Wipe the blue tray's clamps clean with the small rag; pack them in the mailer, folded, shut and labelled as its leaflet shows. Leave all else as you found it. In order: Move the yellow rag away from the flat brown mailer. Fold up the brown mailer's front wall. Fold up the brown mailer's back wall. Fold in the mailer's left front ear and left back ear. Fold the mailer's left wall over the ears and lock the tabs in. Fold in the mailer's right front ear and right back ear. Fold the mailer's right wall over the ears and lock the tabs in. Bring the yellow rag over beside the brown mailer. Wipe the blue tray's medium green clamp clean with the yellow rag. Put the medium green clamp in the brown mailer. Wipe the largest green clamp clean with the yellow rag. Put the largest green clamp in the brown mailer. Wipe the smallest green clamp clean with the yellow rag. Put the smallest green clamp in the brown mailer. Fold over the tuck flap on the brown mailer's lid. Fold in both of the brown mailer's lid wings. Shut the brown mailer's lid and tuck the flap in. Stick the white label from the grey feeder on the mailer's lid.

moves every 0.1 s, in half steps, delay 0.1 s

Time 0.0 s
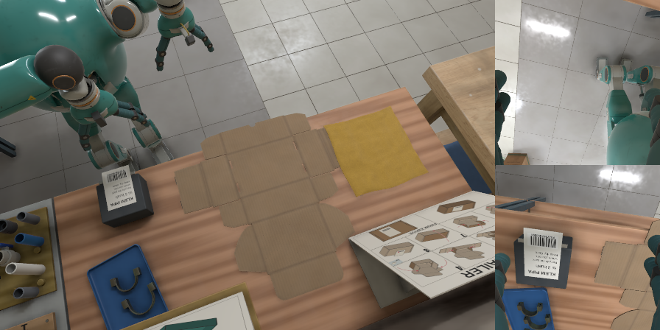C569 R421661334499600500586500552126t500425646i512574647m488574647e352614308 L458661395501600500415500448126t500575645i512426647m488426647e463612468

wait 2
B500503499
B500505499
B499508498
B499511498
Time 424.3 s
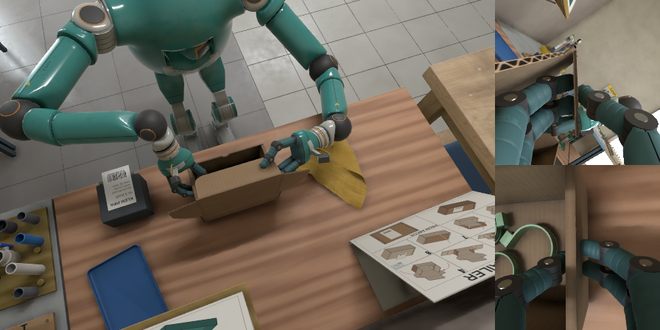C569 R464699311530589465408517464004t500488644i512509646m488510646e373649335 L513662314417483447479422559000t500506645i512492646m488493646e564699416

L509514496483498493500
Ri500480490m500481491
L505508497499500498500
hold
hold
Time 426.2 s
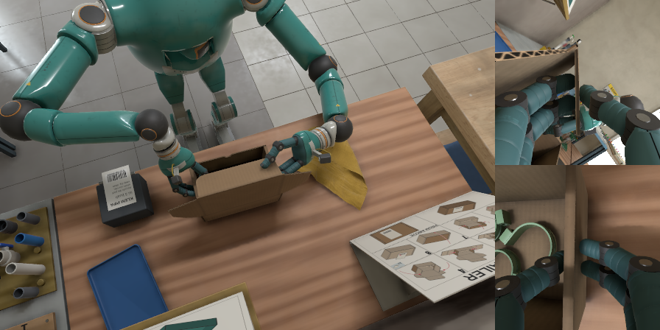C569 R465699311530589465408517464008t500485645i512510646m488510646e373649335 L514661314418485445480418553001t500510646i512491647m488492647e564699416

R499496498t500492499i500510500m500510500 L499484507550500520500t500508499i500491500m500491500
R500492500t500488500i500513501m500512501 L499484507552500519500t500516498i500485500m500484500
R500488500m500510501 L498482505551500518500t500517498i500489500m500487501
R500476500t500496501 L502480504549500518500i500493500
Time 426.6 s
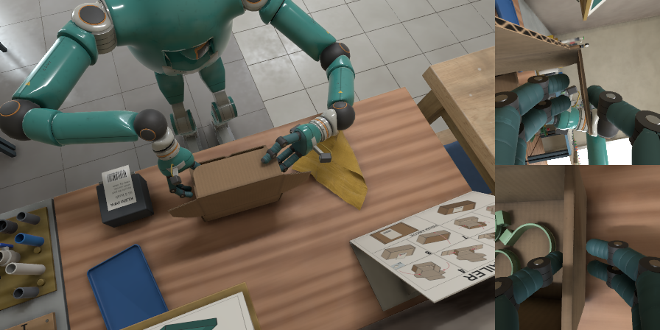C569 R465698311530589465408517464024t500477645i512519646m488519646e373649335 L514658316419495441493402518020t500519646i512482646m488484646e572688420

R500462500m500503500 L504480500550500520500t500502500
R501456502t500501500 L506480499550502520500t500497501
R500454500504502498500t500501500i500501500 L509480500549500518500m500499500
R494448492514514493500 L521486506538492510500
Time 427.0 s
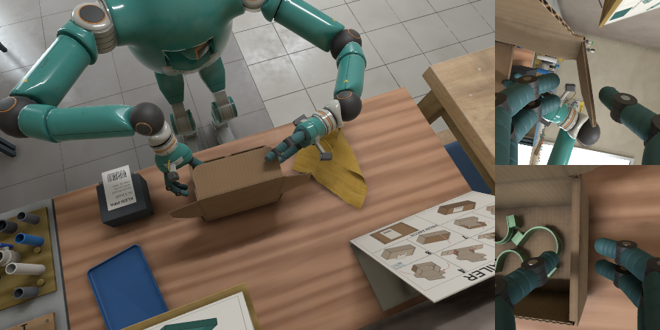C569 R465691311530589465408517464034t500473646i512524647m488524647e373646335 L515654316419506442508402480036t500528645i512475646m488476647e576676420

R484440486527528487500 L535490512526486503500
R480434483534534483500 L541492516520484499500
R478434482534536483500 L541492516519484498500
R480438481534538483500 L539492512521482497500
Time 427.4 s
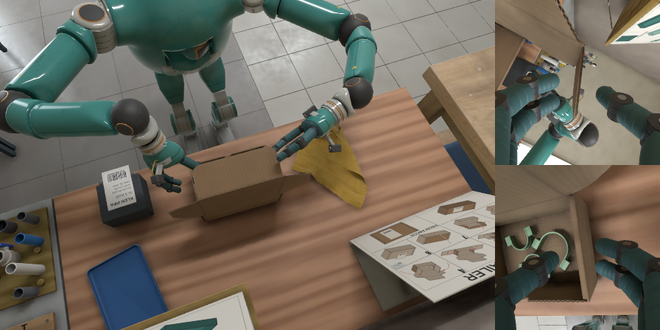C569 R462678309532591475406529485034t500474646i512525647m488525646e372642336 L521652318424516437515410459034t500526645i512475646m488475647e580666425

R481444480532538484500 L537494508524482495500
R486456476530540488500e504484503 L530496503532484493500
R489472472528544493500e508480503 L523496498539484494500
R490478471526546494500e512484501 L522496494543482492500
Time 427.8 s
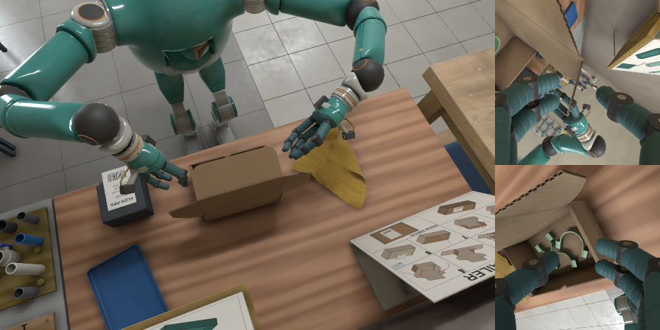C569 R458666304537592487411539521034t500474646i512525647m488525646e371639337 L529651320434531432518419445034t500526645i512475646m488475647e582655430

R490478471526546494500e513494498 L522496494545482492500
R490480471526546494500e514496497 L520494495547482491500
R490480471526546494500e513488500 L519494493547482491500
R490478471526546494500e515490499 L520498490545482492500
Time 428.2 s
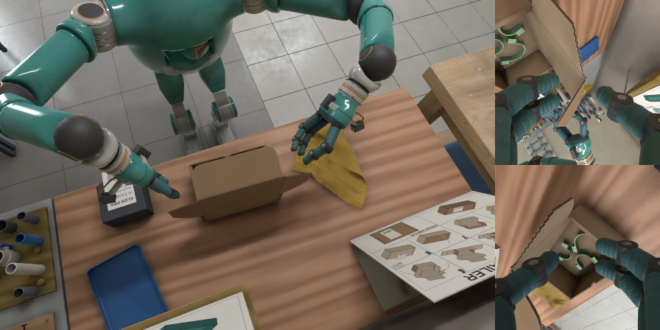C569 R456661298538592493427535558034t500474646i512525647m488525646e374636337 L535650319445557439523440424034t500526645i512475646m488475647e578644423

R492476470525544492500 L520496490545482492500
R490480471525544492500 L521498492545482492500
R490480471526546494500 L518500491545484492500
R494486474524544495500 L515506490542484491500
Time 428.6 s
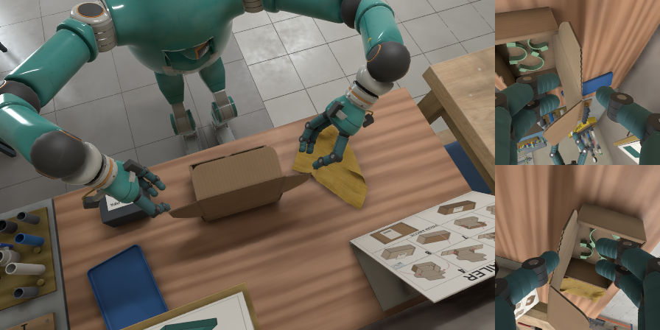C569 R454656292541591497453524585034t500474646i512525647m488525646e378634337 L540650318456578455532467411034t500526645i512475646m488475647e570636411

R500498478522538494500 L511516490538484491500
R507518488512524497500 L498528492524490495500
R514532497504508500500 L488534493
R512524503 L491526495
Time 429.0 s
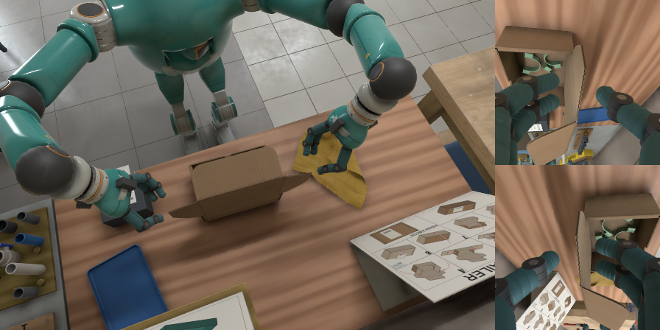C569 R454656287544590499479511597034t500474646i512525647m488525646e380634336 L541653316465590474540489409034t500526645i512475646m488475647e559631400

L497508499
hold
hold
hold
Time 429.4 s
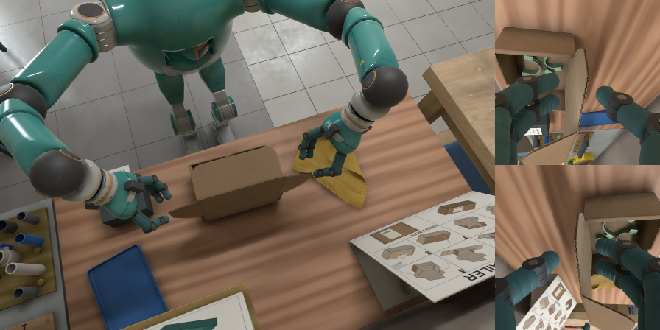C569 R455659288544590499479511597034t500474646i512525647m488525646e381636336 L540656316465590474540489409034t500526645i512475646m488475647e559633400

hold
R505514502497500499500t500505500i500495500m500495500 L496514495499502498500t500495500i500505500m500505500
R512528503 L491528491497506499500
R515538504497498499500t500505500i500495500m500495500 L489536487497508499500t500495500i500505500m500505500
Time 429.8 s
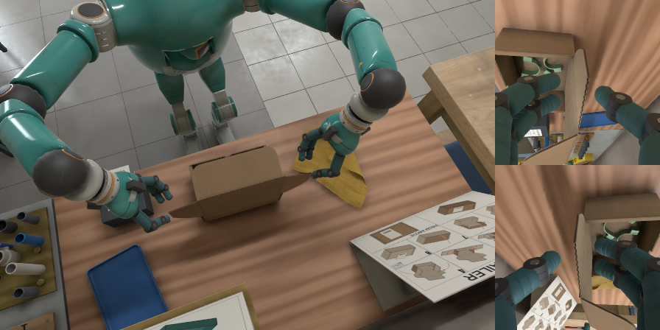C569 R456662288544590498479512597027t500477646i512522647m488522647e380637335 L539660315465590474538488408028t500523645i512478646m488478647e560634399

R517538503496496500500t500505500i500495500m500495500 L491536486495506498500t500495500i500505500m500506500
R514536502t500505500i500495500m500495500 L490536489495506498500t500495500i500505500m500505500
R513530505497498499500t500505500i500495500m500495500 L492530493497506499500t500495500i500505500m500506500
R508518503t500505500i500495500m500495500 L495518494t500495500i500505500m500506500
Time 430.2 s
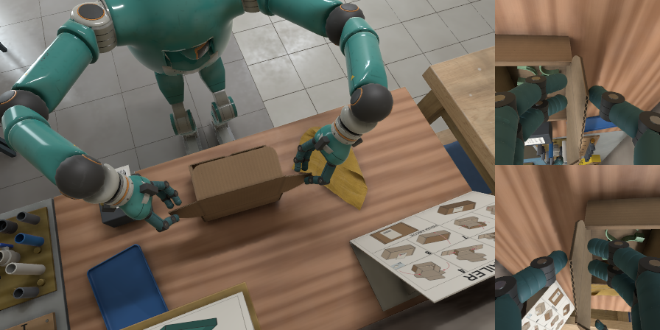C569 R459669289544590497478514596017t500482646i512517647m488517647e379640335 L537666312465590473534485407018t500518645i512483647m488484647e560638399

Rt500505500i500495500m500495500 Lt500495500i500505500m500506500
Rt500505500i500495500m500495500 Lt500495500i500505500m500506500
Rt500505500i500494500m500495500 Lt500495500i500505500m500506500
Rt500505500i500494500m500495500 Lt500495500i500505500m500506500
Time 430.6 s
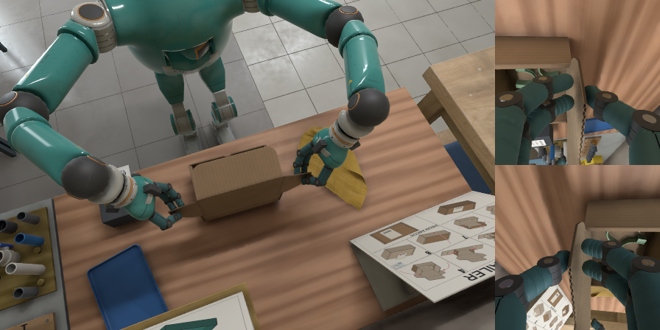C569 R460670289545589497477515596006t500488646i512511647m488511647e379641335 L537668312464590473533485407005t500512645i512489647m488490647e560639398

Rt500505500i500494500m500495500 Lt500495500i500505500
Rt500501499i500498499m500499499 Lt500501500i500505500m500501499
Rt500508495i500493496m500495497 Lt500492496i500505497m500508496
R500502500500502500500t500516491i500488493m500489494 L500502500500498500500t500484491i500510494m500514493
R503502501504514498500t500521489i500484492m500485493 L498502501501486502500t500478488i500514493m500517492
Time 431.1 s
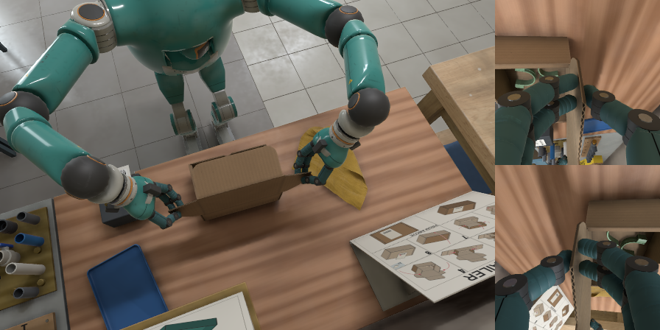C569 R460670289545589497477515596000t500491645i512508647m488508646e379641335 L537668312464590473533485407000t500510646i512493647m488493647e560639398

R504500503505526497500 L497500499504474505500
R505500502508534498500 L495500498505464506500t500480489
R507502501510538497500 L490502498506458508500m500517492
R510502502512540497500 L488502499506458508500e510490515
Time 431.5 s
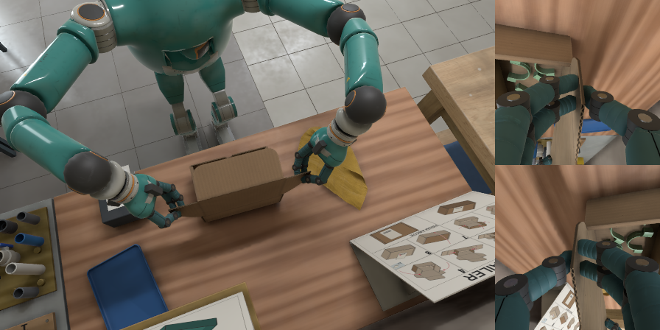C569 R461671289544589493494511599000t500492645i512506646m488507646e377641335 L537668312467589470549489414000t500508645i512494646m488494647e562638400

R512504503512540497500 L488502497506458508500e506486513
R515504504511540495500 L487504495507456510500
R518506505511542495500 L486506494506456513500
R521506503512542492500 L482506491504458513500
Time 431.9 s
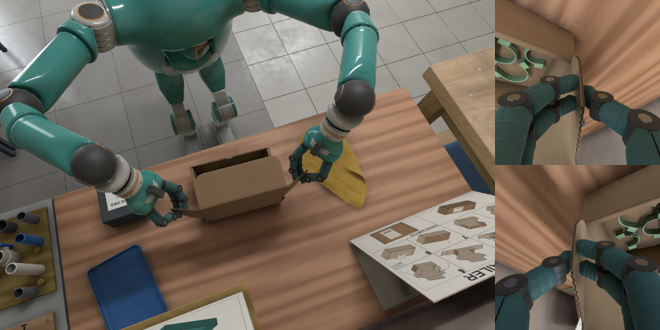C569 R462671289544589486525503597000t500492645i512506646m488507646e376640336 L535668311472589464575497434000t500509645i512494646m488494647e564636403

R525506501513542489500e506494499 L481506489504458513500
R526504503513540489500e507488501 L480504487504458513500
R526504503511540490500e509492500 L479504488503460514500
R525506501510542488500 L478506486501460515500
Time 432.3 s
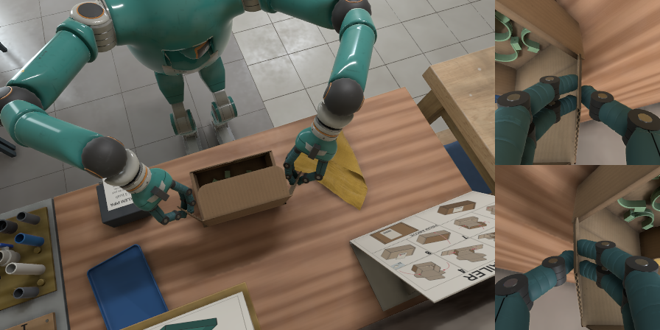C569 R465671289543588480554492584000t500492645i512506646m488507646e377638336 L532668310476588459592507462000t500508645i512494646m488494647e564635404

R526506503511542486500 L478506486502458517500
R528508502507540483500 L475508485497460517500
R527512500504538480500 L475512485491462518500
R527512500503538479500 L475512485489462519500
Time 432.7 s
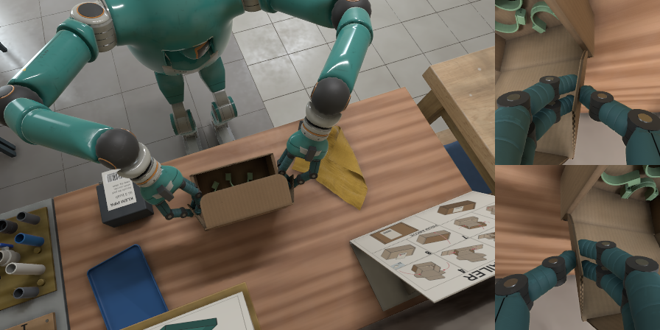C569 R470671290544585472576481562000t500492645i512506646m488507646e378637336 L529668307480586452598519492000t500508645i512494646m488494647e564634404

R528512502500538478500 L475512485489462519500
R525514506498534477500t500518490m500484491 L478514491484464517500
R518518509493528477500 L481518498480472514500
R505528515481512476500 L486528511471490510500t500482491i500515492m500518490
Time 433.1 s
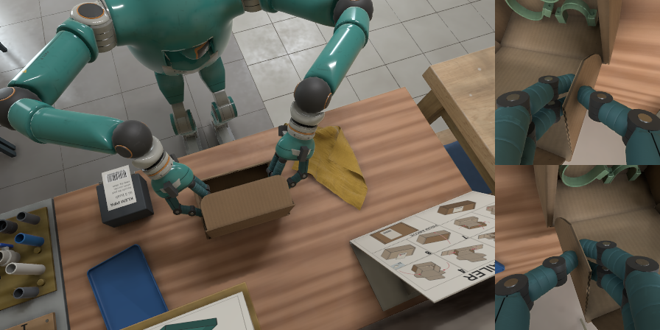C569 R475673290548578459586468539000t500493644i512507646m488508647e377639336 L524670305484578439593532517000t500507644i512493647m488494647e566635406

R493538521471494476500 L491538522462506503500
R488544526465484479500e436556509 L492544529459514498500
R490544525464482482500 L492542529461518497500
R491546518465482484500t500516492i500483492m500482491e451596513 L494544525462520494500e533564550
